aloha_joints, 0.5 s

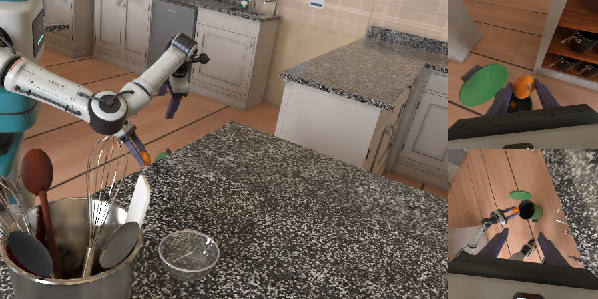R joints 69 19 -50 80 -94 94 40, 514 -5 1024, -7 52 -85, 22 -83 -52, 82. L joints -2 31 -13 82 -130 39 -22, 492 305 651, 57 -27 -78, -33 -94 9, 60. Torso joints 391. Camera 323 -1287 1527, 27 85 -44, 96 -24 14
[-0.032, 0.543, -0.219, 1.429, -2.270, 0.677, -0.384, 0.47, 1.207, 0.330, -0.879, 1.393, -1.644, 1.647, 0.695, 0.64, 0.391]

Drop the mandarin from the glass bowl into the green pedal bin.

[0.058, 0.366, -0.151, 1.090, -2.648, 0.593, -0.114, 0.45, 1.207, 0.330, -0.879, 1.393, -1.644, 1.647, 0.695, 0.64, 0.391]
